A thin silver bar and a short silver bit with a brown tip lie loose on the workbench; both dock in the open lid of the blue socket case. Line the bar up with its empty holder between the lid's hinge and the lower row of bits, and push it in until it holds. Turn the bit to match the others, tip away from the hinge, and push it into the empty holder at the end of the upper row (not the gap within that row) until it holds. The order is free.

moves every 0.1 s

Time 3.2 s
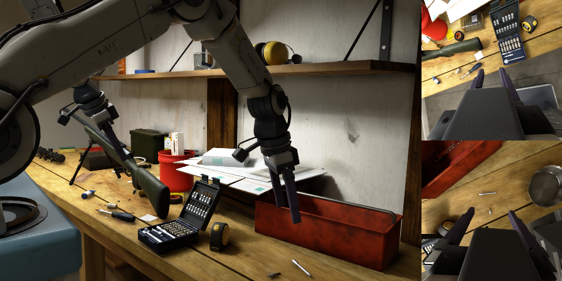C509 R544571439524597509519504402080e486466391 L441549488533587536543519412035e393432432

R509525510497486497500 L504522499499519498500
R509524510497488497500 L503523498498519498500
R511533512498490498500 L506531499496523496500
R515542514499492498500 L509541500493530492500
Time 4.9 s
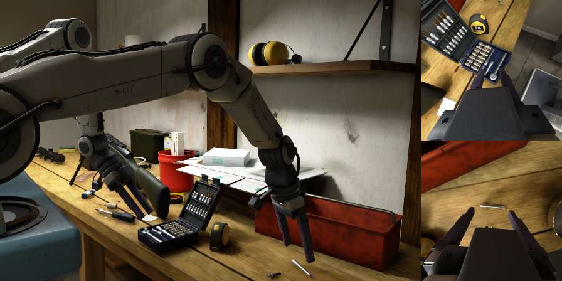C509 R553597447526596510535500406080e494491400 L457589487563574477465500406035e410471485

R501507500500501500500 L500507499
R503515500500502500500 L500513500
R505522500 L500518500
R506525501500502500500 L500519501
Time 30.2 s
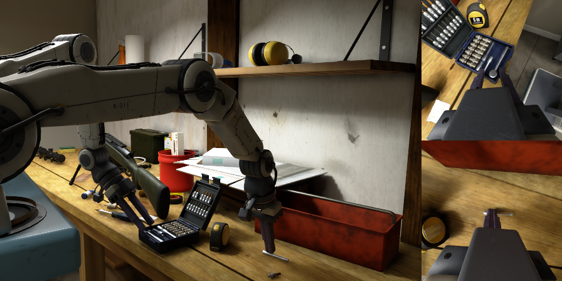C509 R540605466520596522574500432000e489501407 L458598487564573477465500406035e411480489

R493507493
R493507492
R491508491
R492508492
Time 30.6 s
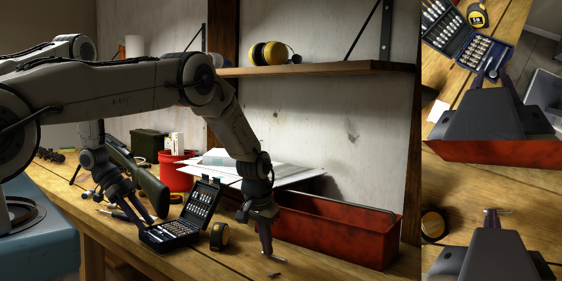C509 R538605463520595522574500432000e489498407 L458598487564573477465500406035e411480489

R492507492
R492507493
R493508494
R496506497
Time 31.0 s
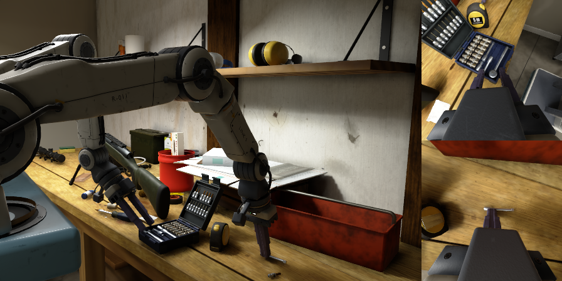C509 R536606462520595522574500432000e489496406 L458598487564573477465500406035e411480489

hold
R498503499
R498499499
R498493499
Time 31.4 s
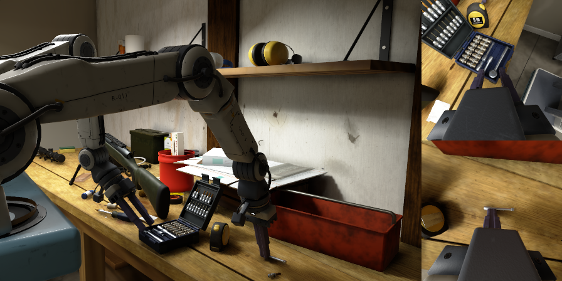C509 R536606461520596522574500432000e489495406 L458598487564573476465500406035e411480489

R499487500
R500487500
hold
hold
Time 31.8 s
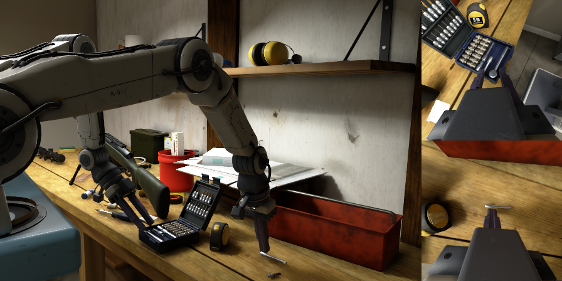C509 R535602461520596521574500432000e488492406 L458598487564573476465500406035e411480489

hold
hold
R502495499501500499540
R503489497501499499540
R506485494501499499540
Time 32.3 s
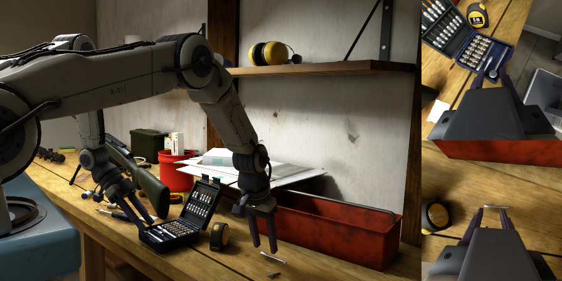C509 R536600460520595522574500433050e488491405 L458598487564573476465500406035e411480489

R507486491501500499540
R507493491500501499530
R506499493
R504502496500500500500
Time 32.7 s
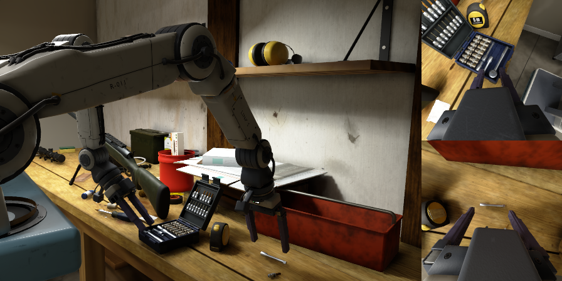C509 R538598458521595523574500432080e489487403 L458598487564573476465500406035e411480489

hold
hold
hold
hold
R499502506500500500460
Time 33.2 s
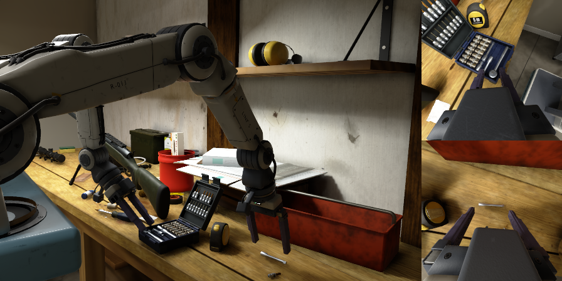C509 R538598457521595523574500433080e489488403 L458598487564573476465500406035e411480489

R498504512500501500460
R498511517499501501460
R498516518498502501460
R499520513499502501462
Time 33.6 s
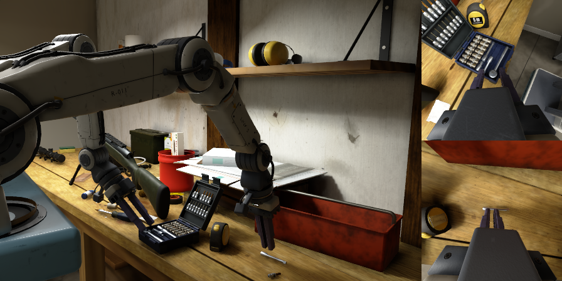C509 R538601462520596521573500432000e489492405 L458598487564573476465500406035e411480489

R499519507499501501500
R500515503
R500512501
R499507499
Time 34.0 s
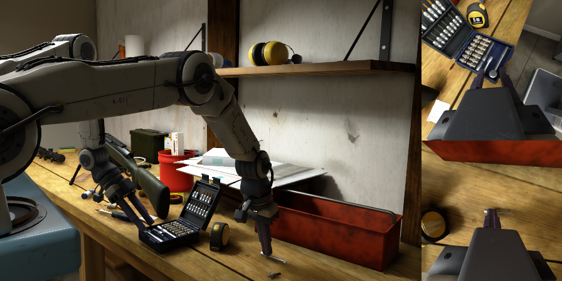C509 R538605463520596521573500431000e489498407 L458598487564573476465500406035e411480489

R497506497
R495506495500500500500
R495506495 L498511498
R496506496
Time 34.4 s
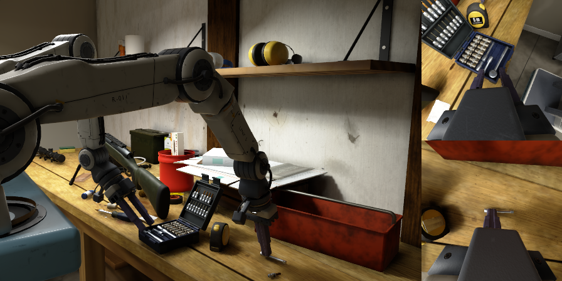C509 R537605462521595522573500431000e489496406 L458598487564573476465500406035e411480489

hold
R498503498
R498500499
R499493499
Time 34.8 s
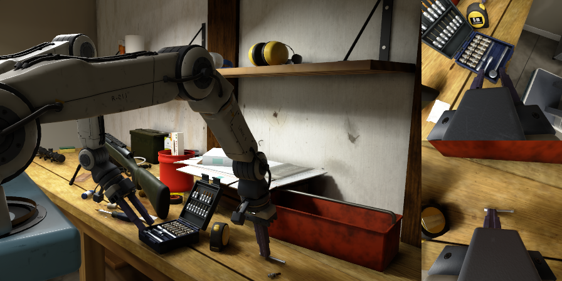C509 R536606462520596521573500431000e489496406 L458598487564573476465500406035e411480489

R500487500
R501487500
hold
hold
